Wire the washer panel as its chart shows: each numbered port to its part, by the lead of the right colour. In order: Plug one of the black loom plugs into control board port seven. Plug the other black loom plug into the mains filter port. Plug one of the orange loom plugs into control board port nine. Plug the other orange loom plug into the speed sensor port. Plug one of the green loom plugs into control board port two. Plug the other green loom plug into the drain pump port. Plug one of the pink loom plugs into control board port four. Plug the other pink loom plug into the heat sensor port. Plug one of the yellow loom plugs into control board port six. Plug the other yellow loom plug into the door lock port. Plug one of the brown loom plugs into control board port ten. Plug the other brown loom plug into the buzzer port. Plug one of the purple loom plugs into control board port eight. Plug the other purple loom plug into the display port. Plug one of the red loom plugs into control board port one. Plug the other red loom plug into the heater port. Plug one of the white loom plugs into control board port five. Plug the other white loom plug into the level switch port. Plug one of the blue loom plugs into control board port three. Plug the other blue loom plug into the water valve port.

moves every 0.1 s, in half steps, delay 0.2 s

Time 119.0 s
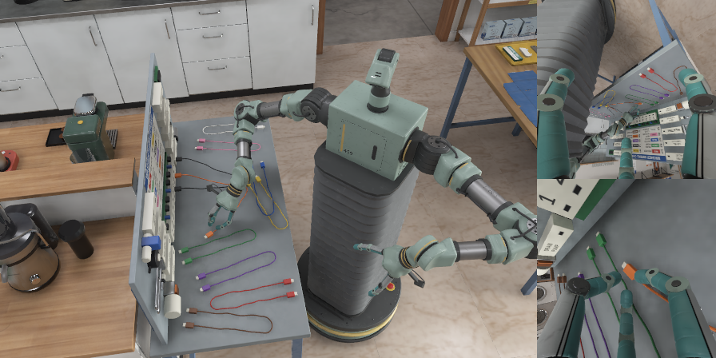C548 R431862515446571455555570545023t500483647i519510646m482511647e465798608 L571804429459585533479527406142t500582647i571459647m429459647e665752420

R477522478i502502500
R479526479t500497500
R488528487
R494528495501498502500
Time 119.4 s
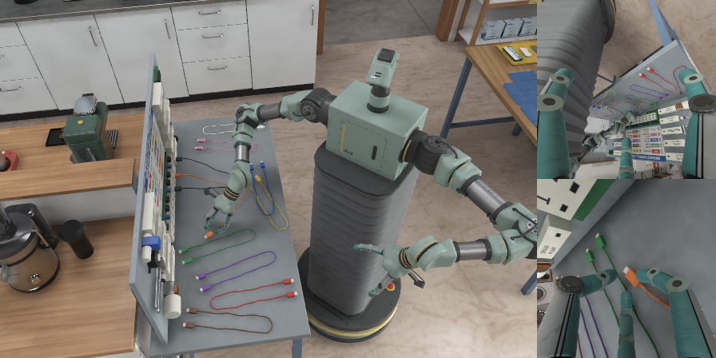C548 R427866511446571455555570545032t500476647i520512646m479512647e465802604 L571804429459585533479527406142t500582647i571459647m429459647e665752420

R501522502
R501516504
R502508501
hold
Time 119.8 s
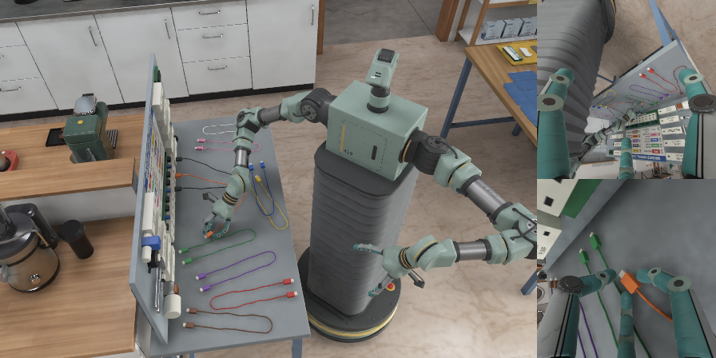C548 R426871510446571454554571546032t500476647i521512646m479511646e467805603 L571804429459585533479527406142t500582647i571459647m429459647e665752420

hold
Ri500502501
Rm499503501
Rt500505500i497501501m503500501
R499502502500502500500t500512500i490496501m510496501
R498504501t500512500
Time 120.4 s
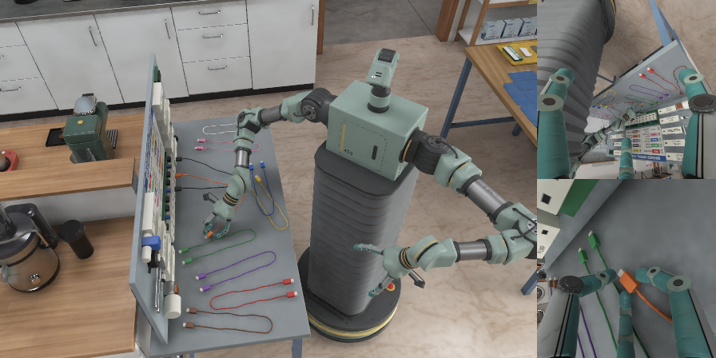C548 R426871510446571454554571546031t500476647i521510646m480510646e467805603 L571804429459585533479527406142t500582647i571459647m429459647e665752420

R498504501t500503499i496500499m504499499
R501504502t500508495i487495492m513495492
R501504502t500515489i477490483m523489483
Rt500521486i470486477m530486477
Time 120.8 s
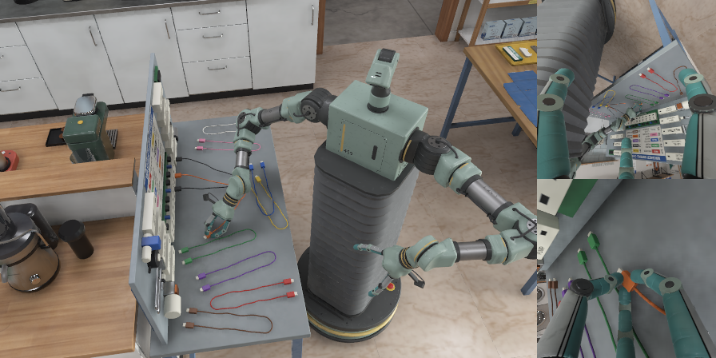C548 R426871510445571455554571545015t500486646i516506647m485506647e467806602 L571804429459585533479527406142t500582647i571459647m429459647e665752420

Rt500517489i469487476m531487476
Rt500514491m531488476
Rt500512493i469488477m532488476
hold
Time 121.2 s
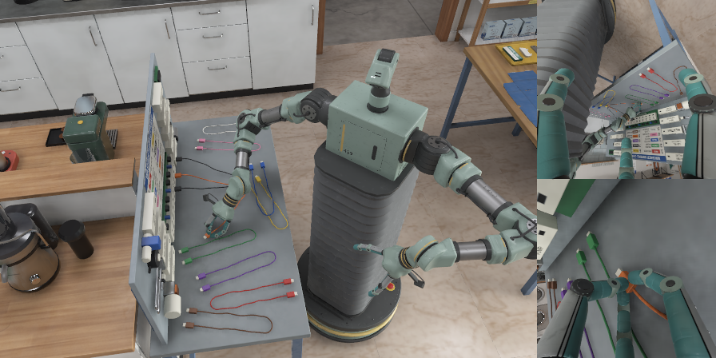C548 R426872510445570455554571545006t500495640i514503644m486503644e467806602 L571804429459585533479527406142t500582647i571459647m429459647e665752420

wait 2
R498468509502502493500
R495436518506502486500
R486404536510502478500
R483396555513502473500t500510493i468489476m533489475
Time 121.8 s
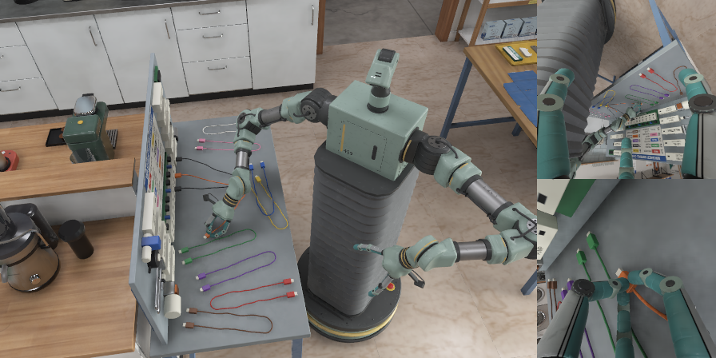C548 R426870511447572456556569545006t500496640i514503644m486502644e465802603 L571804429459585533479527406142t500582647i571459647m429459647e665752420

R479396575513502473500
R478402588510504476500
R478412599507506483500
R477422603503512489500
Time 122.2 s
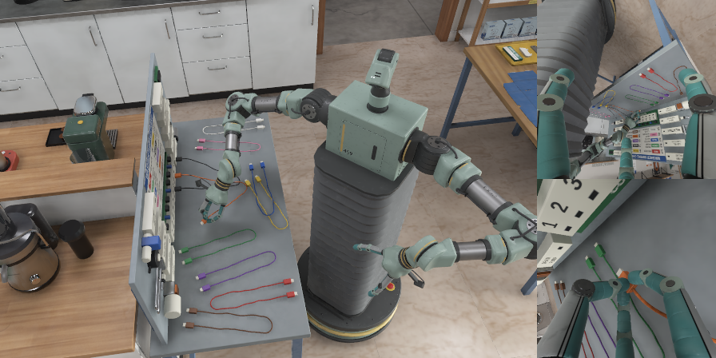C548 R423852521458582462566557549005t500496640i514503644m487503644e456776610 L571804429459585533479527406142t500582647i571459647m429459647e665752420

R474430608501516496500
R473438612498520501500
R473446617498520507500t500509495i467490476m534490475
R475454618497520509500
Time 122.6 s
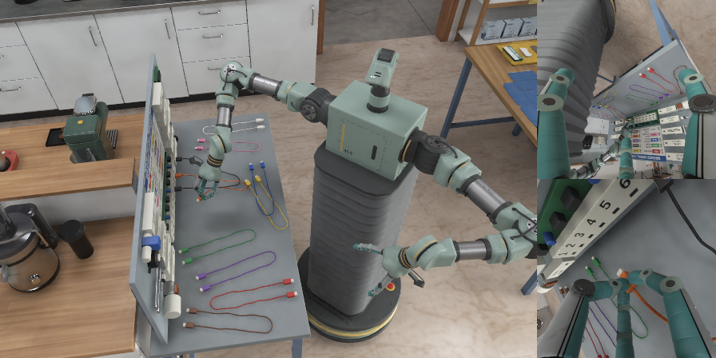C548 R418839539460585466573552545005t500496640i514503644m487503644e457744615 L571804429459585533479527406142t500582647i571459647m429459647e665752420

R474464621496518514500
R472470623494520516500m534490474
R469480626495520518500i467489475
R467488625496522520500
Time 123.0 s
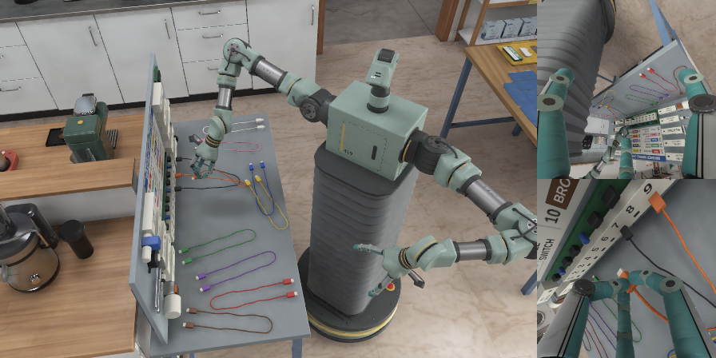C548 R412831560451582470574558534005t500496640i514503644m487503644e465729621 L571804429459585534479527406142t500582647i571459647m429459647e665752420

R464498624497522524500t500508495
R459506621497524526500i466490475m535490473e547546559
R451518615497528526500
R446526604499530525500
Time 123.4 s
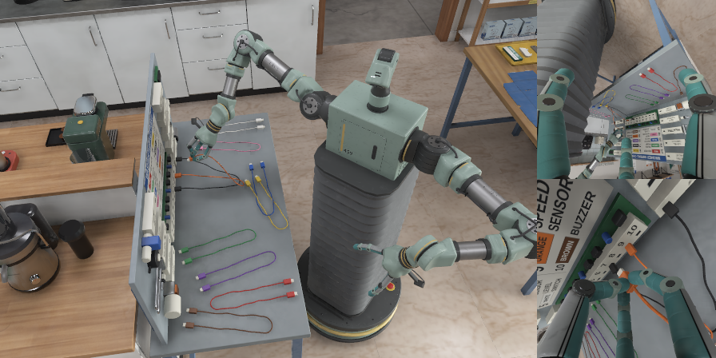C548 R405829583437573475570568523005t500496640i514503644m487503644e474732631 L571804429459585533479527406142t500582647i571459647m429459647e665752420

R442532576499526519500t500507496
R445530548502518514500i466490474
R463520522m535490472
R484508509501504504500
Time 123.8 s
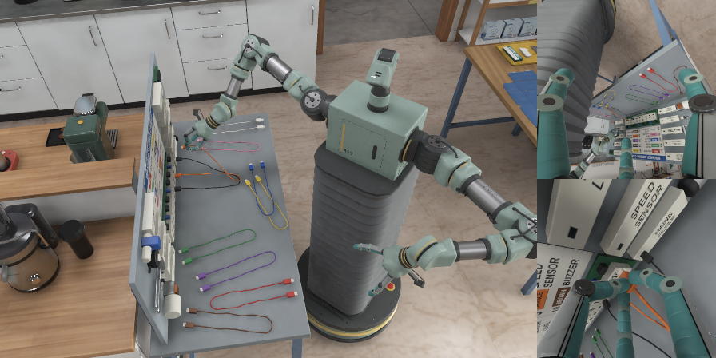C548 R395834600424563486563577511005t500496640i514504644m487503644e475743634 L571804429459585533479527406142t500582647i571459647m429459647e665752420

Rm536490472
Ri465490474
Rt500506497
Ri465490473
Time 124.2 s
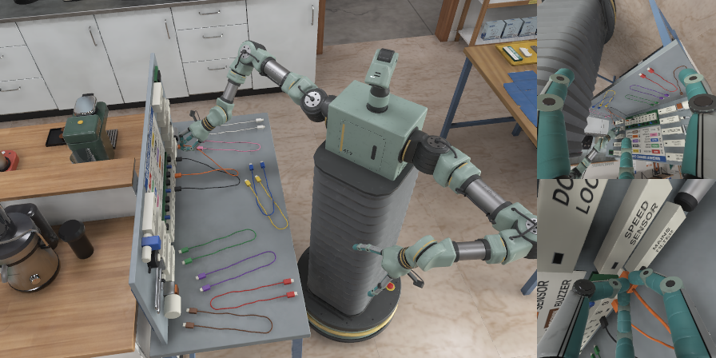C548 R391836602422562488561579510005t500496640i514504644m487503644e473745634 L571804429459585533479527406142t500582647i571459647m429459647e665752420

hold
hold
hold
Rt500506497m536491472
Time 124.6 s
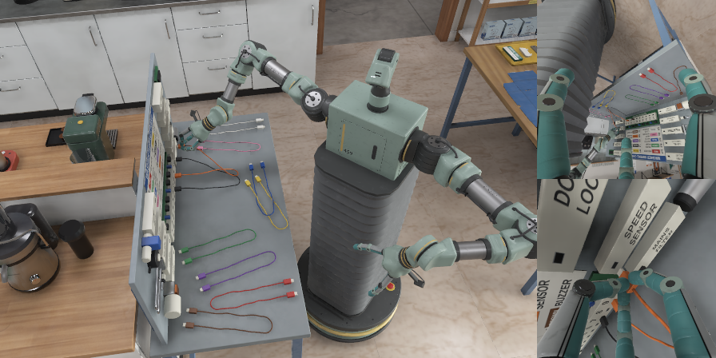C548 R391836602422562488561579509006t500496641i514504644m487503644e473745634 L571804429459585533479527406142t500582647i571459647m429459647e665752420

Rt500505497
Rm536491471
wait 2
R496496499t500505498
R489494499499500498500
R485494498t500504498
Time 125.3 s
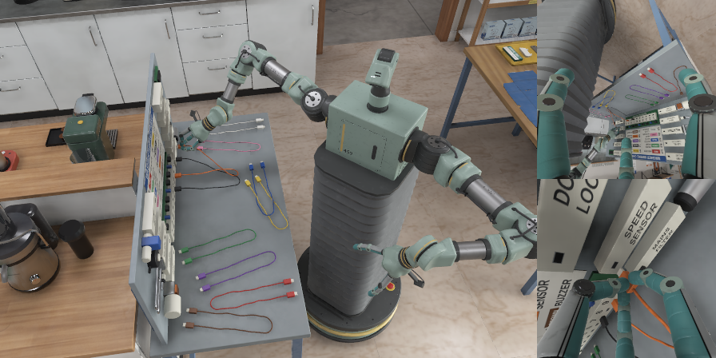C548 R391836602422562488561579509006t500496641i514504644m487503644e473745634 L571804429459585533479527406142t500582647i571459647m429459647e665752420

R485494498
R487496498
R487498500
R487496500
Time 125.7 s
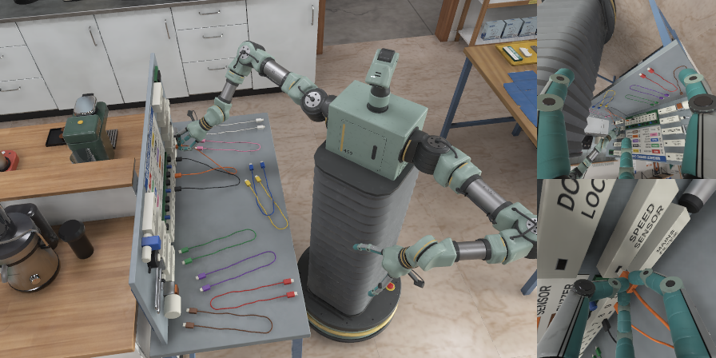C548 R388836602423562488562578509006t500496641i514504644m487503644e472745632 L571804429459585533479527406142t500582647i571459647m429459647e665752420

R487496500t500504498
Rt500503499i465491474m536492472
hold
hold
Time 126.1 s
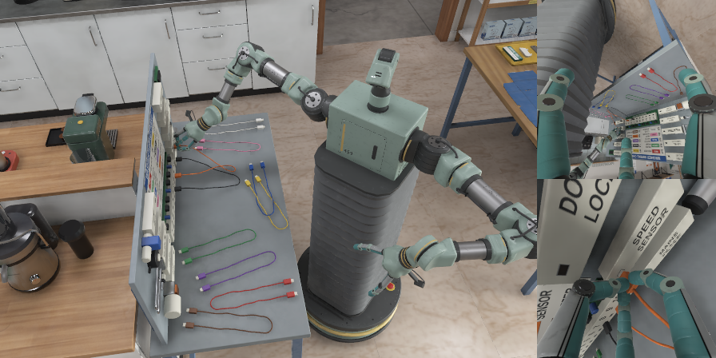C548 R386836601423563488562578509006t500496641i514504644m487503644e471745631 L571804429459585533479527406142t500582647i571459647m429459647e665752420

R489498499
R485498498
R480498498t500502499i465491474
R479498498i465491474
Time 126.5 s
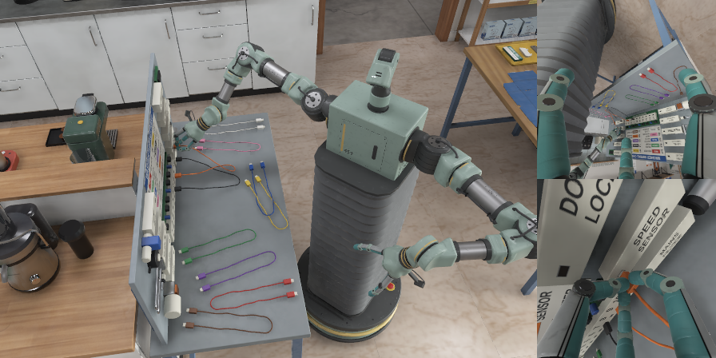C548 R386836601423563488562578509006t500496641i514504644m487504644e470745631 L571804429459585533479527406142t500582647i571459647m429459647e665752420

R479498498t500501500
R485500498
R498498501t500512492i470486478m530486477
R507498502
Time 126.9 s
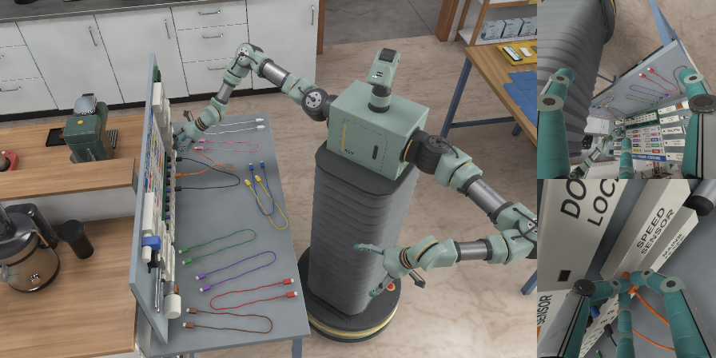C548 R384836601423563488562578509006t500497640i514505644m487504644e470746630 L571804429459585534479527406142t500582647i571459647m429459647e664752420

R507498502t500512491i470486477
Rm531487477
hold
R504496501m531488477
